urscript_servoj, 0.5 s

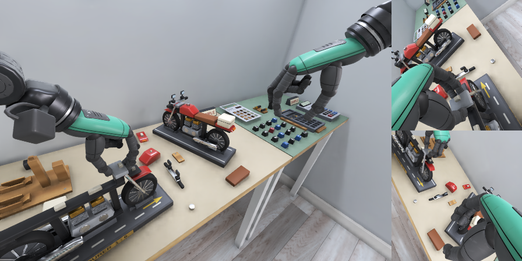R joints 130 80 -81 104 119 -86 -23, 466 -300 291, 0 1 -100, 57 82 0, 42, tips 15 18 124, 24 75 125, 6 75 125, -10 40 66, -21 39 59. L joints 117 50 -88 113 99 -60 2, 502 52 164, 0 1 -100, -48 88 1, 21, tips 14 -29 124, 24 -64 125, 7 -65 125, -10 -43 56, -22 -42 51. Torso joints 135. Base. Camera 215 -24 429, 81 -24 -54, -24 -97 7
servoj([2.2709, 1.3960, -1.4167, 1.8219, 2.0852, -1.5052, -0.3954]) # right
rq_move(144) # right
set_thumb([0.015, 0.018, 0.124]) # right
set_index([0.024, 0.075, 0.125]) # right
set_middle([0.006, 0.075, 0.125]) # right
set_ring([-0.010, 0.040, 0.066]) # right
set_little([-0.021, 0.039, 0.059]) # right
servoj([2.0367, 0.8768, -1.5399, 1.9704, 1.7258, -1.0498, 0.0379]) # left
rq_move(199) # left
set_thumb([0.014, -0.029, 0.124]) # left
set_index([0.024, -0.064, 0.125]) # left
set_middle([0.007, -0.065, 0.125]) # left
set_ring([-0.010, -0.043, 0.056]) # left
set_little([-0.022, -0.042, 0.051]) # left
set_torso([0.135])
set_base([0.000, 0.000, 0.0000])

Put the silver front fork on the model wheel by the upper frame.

servoj([2.2705, 1.3942, -1.4170, 1.8200, 2.0848, -1.5052, -0.3956]) # right
servoj([2.0231, 0.8787, -1.5469, 1.9739, 1.7117, -1.0380, 0.0369]) # left
rq_move(239) # left
set_thumb([0.018, -0.063, 0.110]) # left
set_index([0.022, -0.047, 0.119]) # left
set_middle([0.006, -0.048, 0.118]) # left
set_ring([-0.011, -0.043, 0.056]) # left
set_base([0.000, 0.000, 0.0003])
